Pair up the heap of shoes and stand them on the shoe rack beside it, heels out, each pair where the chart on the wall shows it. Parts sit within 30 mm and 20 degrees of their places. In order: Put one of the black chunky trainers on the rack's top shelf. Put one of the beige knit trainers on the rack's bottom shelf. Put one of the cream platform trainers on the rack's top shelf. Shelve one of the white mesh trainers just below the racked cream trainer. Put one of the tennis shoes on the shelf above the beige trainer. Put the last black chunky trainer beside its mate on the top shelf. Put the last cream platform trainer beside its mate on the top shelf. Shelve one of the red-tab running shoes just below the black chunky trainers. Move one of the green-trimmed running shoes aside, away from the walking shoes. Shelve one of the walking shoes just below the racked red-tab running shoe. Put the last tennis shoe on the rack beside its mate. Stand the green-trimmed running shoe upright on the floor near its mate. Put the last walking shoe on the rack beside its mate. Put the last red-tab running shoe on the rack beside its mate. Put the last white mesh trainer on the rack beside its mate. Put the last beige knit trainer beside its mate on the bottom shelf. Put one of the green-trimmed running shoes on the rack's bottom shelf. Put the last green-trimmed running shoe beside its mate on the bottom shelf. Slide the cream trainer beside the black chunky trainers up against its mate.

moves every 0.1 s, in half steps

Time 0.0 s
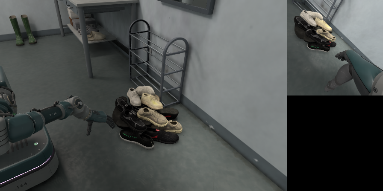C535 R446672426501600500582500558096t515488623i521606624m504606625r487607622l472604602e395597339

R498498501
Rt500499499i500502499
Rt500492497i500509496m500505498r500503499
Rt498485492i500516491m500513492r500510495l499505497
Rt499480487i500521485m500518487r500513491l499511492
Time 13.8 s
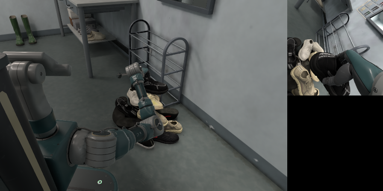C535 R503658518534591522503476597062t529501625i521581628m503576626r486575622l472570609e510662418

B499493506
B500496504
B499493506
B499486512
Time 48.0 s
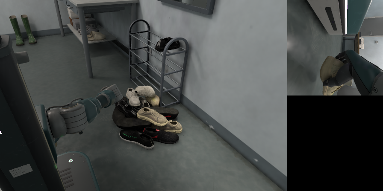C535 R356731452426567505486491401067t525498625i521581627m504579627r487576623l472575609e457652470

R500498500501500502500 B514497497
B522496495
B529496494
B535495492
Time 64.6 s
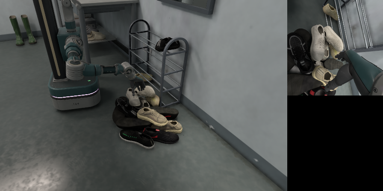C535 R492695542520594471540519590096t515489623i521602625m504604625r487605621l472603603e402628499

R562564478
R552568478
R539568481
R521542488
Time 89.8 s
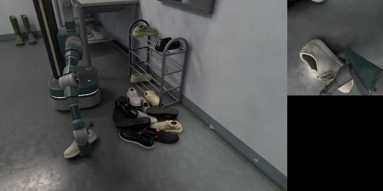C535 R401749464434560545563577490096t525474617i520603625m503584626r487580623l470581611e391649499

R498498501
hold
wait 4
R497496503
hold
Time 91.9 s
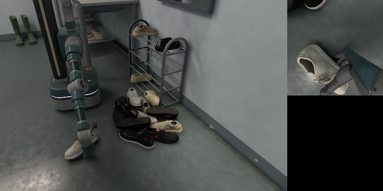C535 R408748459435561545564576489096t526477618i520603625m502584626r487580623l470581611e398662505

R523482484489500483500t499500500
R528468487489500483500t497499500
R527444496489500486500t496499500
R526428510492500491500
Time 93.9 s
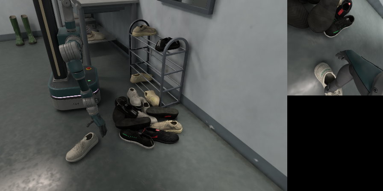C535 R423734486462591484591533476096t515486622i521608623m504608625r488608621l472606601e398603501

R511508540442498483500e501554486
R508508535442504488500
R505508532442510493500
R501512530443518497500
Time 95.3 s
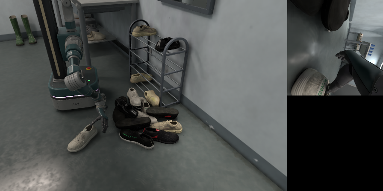C535 R423742498455556431584500446096t513486622i521608623m504608625r488608621l472606601e399649501

R465512520508500494500
R450520527511498491500t504499500
R450524525511498491500t508496499
R455528518508498494500t513495500
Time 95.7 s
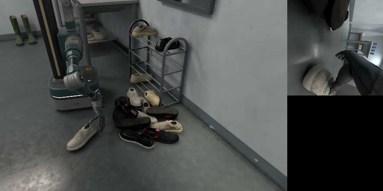C535 R416744502458562434585500447096t502487621i521608623m504608625r488608621l472606601e397648500

R461530509505498493500t520497501
R464532501502498493500t524503504
R472530494501500492500t528509506
R474534490t530513507
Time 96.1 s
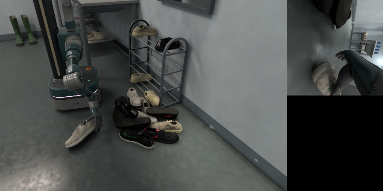C535 R410747505458566437584503446096t499476616i521608623m504608625r488608621l472606601e396649500

R475538482t533515508
R476542473t536515507
R478544464491494489500t537519508
R500502500500500500500t537522508i500501499m500502499r500502499l500502499
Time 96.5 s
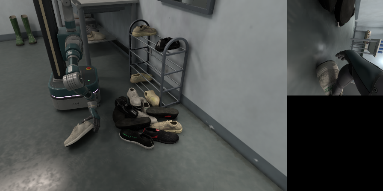C535 R406749506454566441583507445096t501475615i521608623m504608625r488608621l472606601e396649500

Rt537524508
Rt528521504
Rt519519503i500501500
Rt490495500
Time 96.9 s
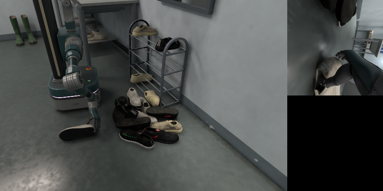C535 R407749506454566441583508444096t538498623i521609622m504610624r488610620l472607600e396649500

Rt481488499
R505490509t489487498
R512476524t487492498
R520464535t492497499
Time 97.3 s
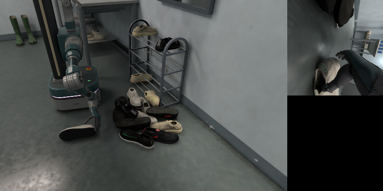C535 R408747508455566440583506445096t521485621i521609622m504610624r488610620l472607600e396649500

R523460538
R521460539t499500500
R521460539
R517470530
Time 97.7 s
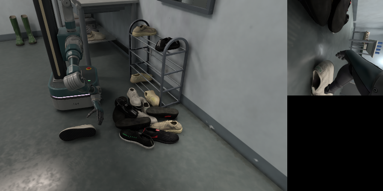C535 R412740515455566440583506445096t515484621i521609622m504610624r488610620l472607600e398649500

R510486515
hold
R500500500
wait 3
R501502502
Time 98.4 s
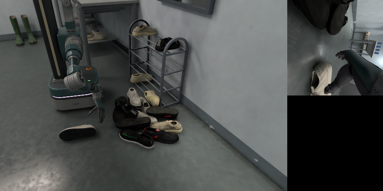C535 R414737518455566440583506445096t515484621i521609622m504610624r488610620l472607600e398649501

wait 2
R500500500
hold
R506498501502502496500t500498498i500502498m500502498r500502498l500503498
R532492505511510478500t500495496i500506496m500505496r500505496l500504497
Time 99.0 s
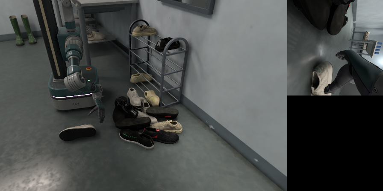C535 R415737518456567441583506445096t515484621i521609622m504611623r488611619l472608600e398649501

R562482509519518459500t500495497r500505497l500504497
R581476511523522448500l500503497
R589474515524524447500i500501500
R594474514526524446500
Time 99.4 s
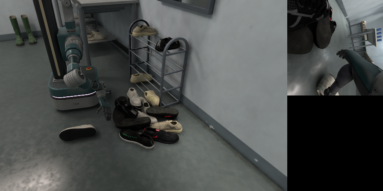C535 R431734521474587457573489433096t515479618i521615619m504615620r488616616l473610598e399643499

R593474513524522444500l499503498
R587474512523522446500
R574478512522522451500
R545486508515514467500
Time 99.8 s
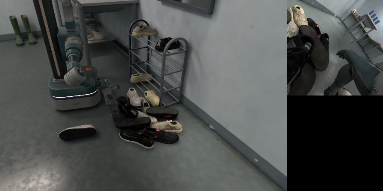C535 R450729525504597475554477419096t515479618i521615619m504615620r488616616l472613596e400641499

hold
hold
hold
hold
B499501500
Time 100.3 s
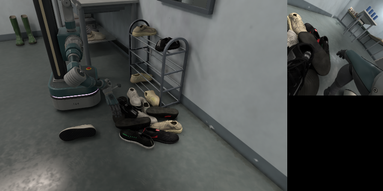C535 R452728525509597477551476417096t515479618i521615619m504615620r488616616l472613596e400641499

B492502494
B479505482
R500498500 B463508467
B451511457
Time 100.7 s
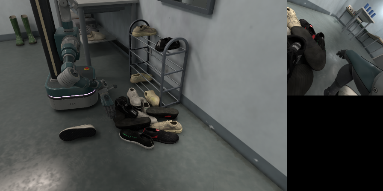C535 R440728520508597477547476415096t515479618i521615619m504615620r488616616l472613596e387641497

B443512450
B441513448
B444513450
B451512457
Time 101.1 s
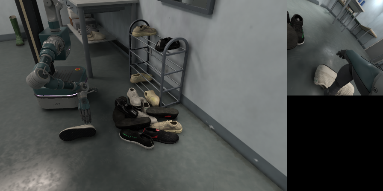C535 R400728508505597476534476409096t515479618i521615619m504615620r488616616l472613596e344641493

B462509466
B476505478
hold
hold
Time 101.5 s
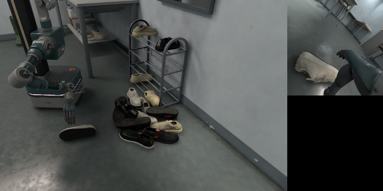C535 R380728505503597476527476407096t515479618i521615619m504615620r488616616l472613596e323641494

hold
hold
hold
R500504500
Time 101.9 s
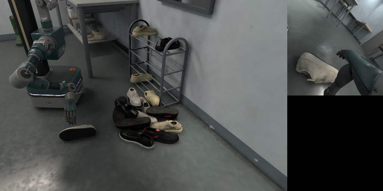C535 R382728505503597476528476407096t515479618i521615619m504615620r488616616l472613596e324641494

R498530494496502501500
R495558491493504501500
R496566488493504501500
R497560487494502499500
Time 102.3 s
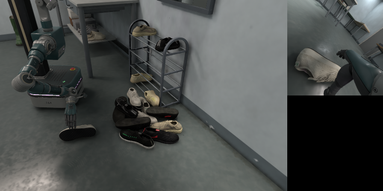C535 R381736503502596473526473407096t515479618i521615619m504615620r488616616l472613596e324650496

R500552487
R498546488
R498544488
R498540488
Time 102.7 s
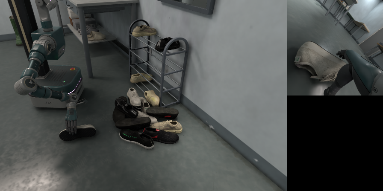C535 R381749500502596471525472408096t515479618i521615619m504615620r488616616l472613596e324657498

R501526494
hold
hold
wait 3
R502496499
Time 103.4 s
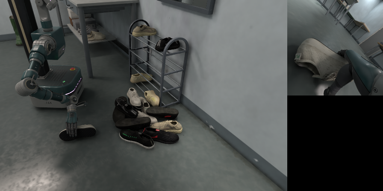C535 R381752499502596471525472408096t515479618i521615619m504615620r488616616l472613596e324660499

hold
R502498499
hold
hold
Rt499497499i500493504m500491505r500491505l498496503
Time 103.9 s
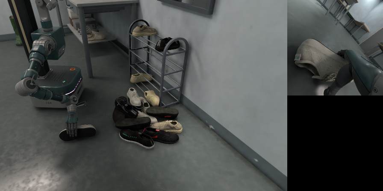C535 R381752499502596471525472408096t515479618i521615619m504615620r488616616l472613596e324659499

Rt499504503i500482506m500484504r500482505l500490507
Rt500514507i501482506m500482503r499482505l499485509
Rt502515505i500481504m500483501r499481503l497484508
Rt504522505i499498501m500485502r500481501l500496502
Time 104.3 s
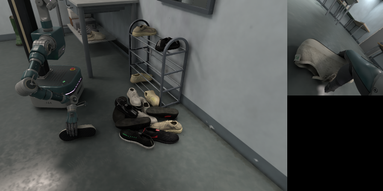C535 R381752499502596471525471408096t515486622i522597626m504597624r487597622l470600605e324659499

Rt504524503i499495500m500487502r501482500l503496502
Rt503524501i500484500m500487500r501483498l503489503
Rt503530500i500481501m500485499r501482498l501488503
Rt501535499i500489501m500485499r500482498l500493501
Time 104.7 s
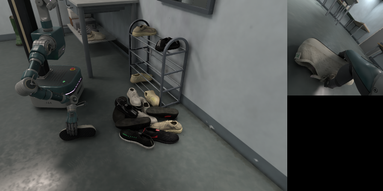C535 R381751499502596471526471408075t520496624i521587627m503585626r487584623l472587609e324659499

Rt500537499i500492501m501488499r501482497l500502499
Rr501482497l501499500
Rt499537499
R498498501
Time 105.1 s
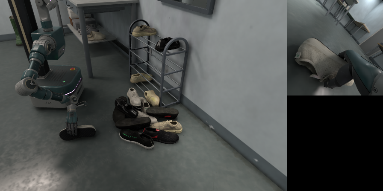C535 R381751499502596471526471408074t521496624i521587627m503585626r486582623l472585609e324659499

R498482501
R500464500
R503448497
R500442497
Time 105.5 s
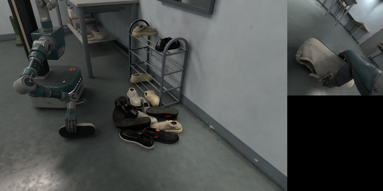C535 R381744499502596471525472408074t524496624i521586627m503583626r486580623l472585609e324654497

R500436497
R500438500
R500458500
hold
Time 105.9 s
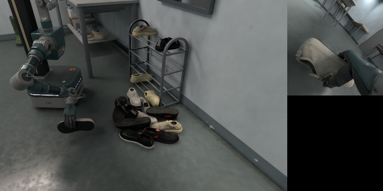C535 R381734499502596471525472408074t524496624i521586627m503583626r486580623l472585609e324645495

hold
hold
R504480502497486518500
R507462502493470539500
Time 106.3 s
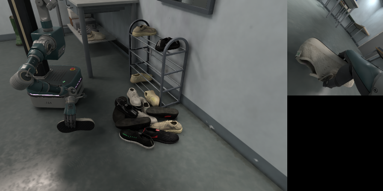C535 R381732499495595470534473410074t524496624i521586627m503583626r486580623l472585609e324644495

R510454502492460550500
R510460502493460552500
R514464504493460552500
R514468504492458550500
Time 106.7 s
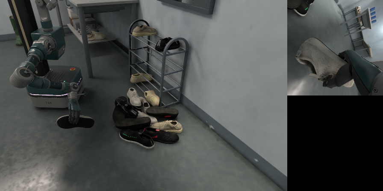C535 R382725499473588461562486423074t524496624i521586627m503583626r486580623l472585609e325640494

R517472505493458549500
R519474505495460551500
R521480506495460551500
R521484506495458551500
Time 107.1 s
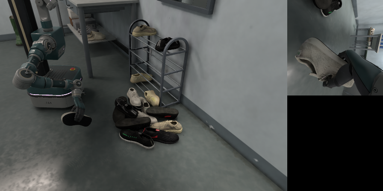C535 R386719500455571445585514448074t525496624i521586627m503583626r486580623l472585609e327642494

R521488506495456551500
R521492506495458551500
R521496506496458549500
R522500505499456550500
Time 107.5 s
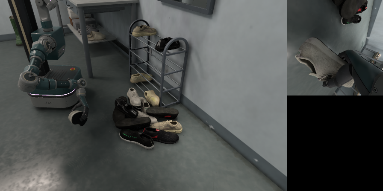C535 R389717500451554431586541471074t525496624i521586627m503583626r486580623l472585609e331648496

R522502505499456550500
R521506506499456550500
R518510506499456550500
R518514506501454548500
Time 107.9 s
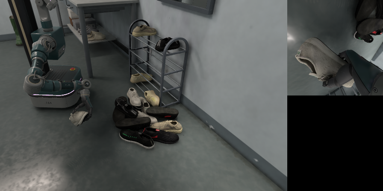C535 R394718500459536416571571496074t525496624i521586627m503583626r486580623l472585609e336653498

R518518506502454547500
R517520505502454547500
R514524504504454546500
R511526504504454546500
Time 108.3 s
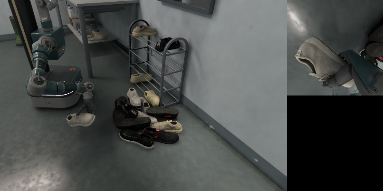C535 R398722501478527406540590517074t525496624i521586627m503583626r486580623l472585609e340657500

R508530504506452546500
R508534504508452545500
R505536503508452545500
R504540502508452542500
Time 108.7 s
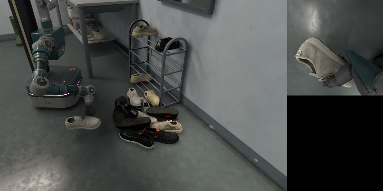C535 R401731502505530405495595530074t525496624i521586627m503583626r486580623l472585609e342659502

R500546500509460534500
R498552501507470525500
R498556501503484513500
R498554501501494504500e513524516
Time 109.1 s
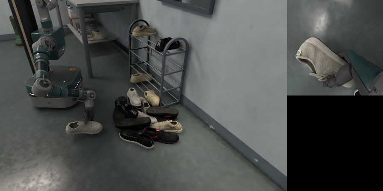C535 R402743501517535408475592531074t525496624i521586627m503583626r486580623l472585609e343663504

R500548500e514520514
R500538500e510520512
R498520501
R498504501
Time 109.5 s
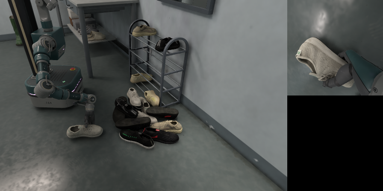C535 R402750502518535408475592531074t525496624i521586627m503583626r486580623l472585609e345666506

hold
R500498500
Rt497512502i500499500m500499500r500499500
Rt498482495i500499500m500499500r500499500
Rt497478492i500499500m500499500r500499500
R500498500498500501500t498476490i500499500m500499500r500499500
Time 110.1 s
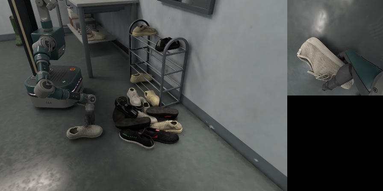C535 R402750501518536408476592531082t523488623i520587627m503584627r486580623l472585609e345666506

hold
Rt500497499
Rt500503502
hold
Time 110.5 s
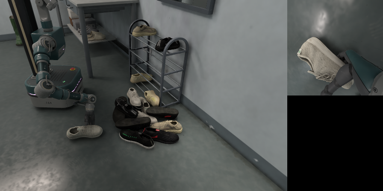C535 R402750501517535408475592530096t523473617i520587627m503584627r486580623l472585609e345667506

hold
hold
R497496518
R493494536
R489492547
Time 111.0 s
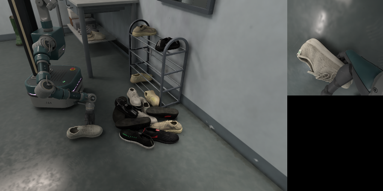C535 R401749505517535408475592530096t522474617i520587627m503584627r486580623l472585609e346667507

R489488550
R489484553
R490476557
R491462559502500499500
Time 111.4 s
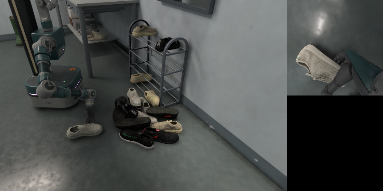C535 R399746516518535408475592530096t522474617i520587627m503584627r486580623l472585609e347669508

R493444558506498495500
R497418547521492488500t499501500
R500400531538486480500t498501500
R487402503547484475500t498501500
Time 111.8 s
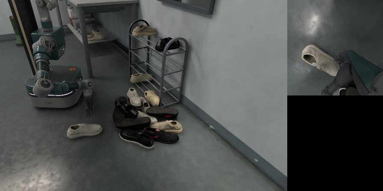C535 R398731527526547416480588543095t521475618i520586627m503583627r486580623l472585609e343661503

R467416478547482475500t498500500
R451440455545482476500t499500501
R443460443544484478500
R445472442536486481500e418332504
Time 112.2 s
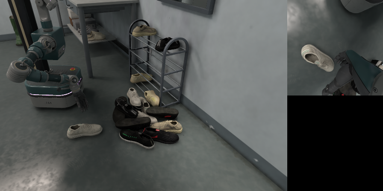C535 R390719520545564438488573567091t520478619i520586627m503583627r486580623l472585609e322625493

R461482455524490486500
R475494469515494490500
R478502476511496494500
R480500478511496494500
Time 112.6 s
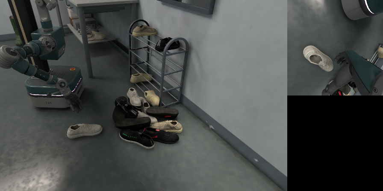C535 R384717514554568450490564576094t520476618i520586627m503583627r486580623l472585609e315608495

R480500478511496494500
R480500478512496496500
R480500478509496495500
R478500476509498495500t499499500
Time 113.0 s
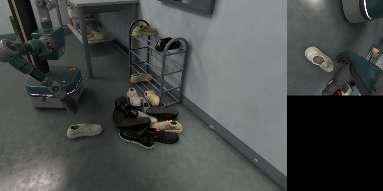C535 R381717510558569456490559580094t520476618i520586627m503583627r486580623l472585609e316600497

R479500474511498494500
R474506467514496491500e592456518
R467512462518492488500e563488508
R459514459523490487500e532512498
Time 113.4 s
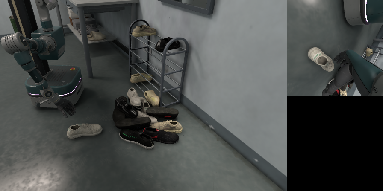C535 R375718503564569466491551585094t519476618i520586627m503583627r486580623l472585609e330592500

R456514456524490488500e512528490
R453528448529490485500e500560477
R446548436539486479500
R447562440544484475500
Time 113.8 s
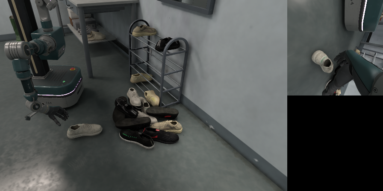C535 R366724492574566487488532594094t519476618i520586627m503583627r486580623l472585609e331604496

R459570459542484476500
R477576478538484477500
R492578496535486480500
R506572511532490482500
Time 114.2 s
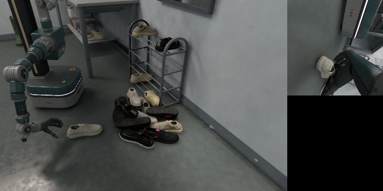C535 R360736487583554512480509597094t519475618i520586627m503583627r486580623l472585609e319638494

R510546512518494488500
R506518508
hold
hold
